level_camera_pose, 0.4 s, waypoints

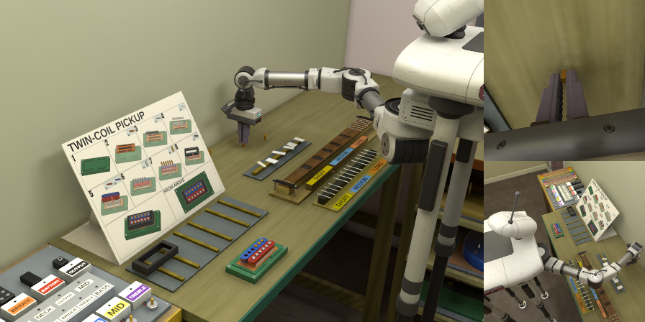R 29 879 1886, 0 100 -1, -84 0 55, 7. Base. Camera 910, 1 45 89, 100 -3 0
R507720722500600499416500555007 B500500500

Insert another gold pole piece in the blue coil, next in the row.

R507717721500600500416500555000
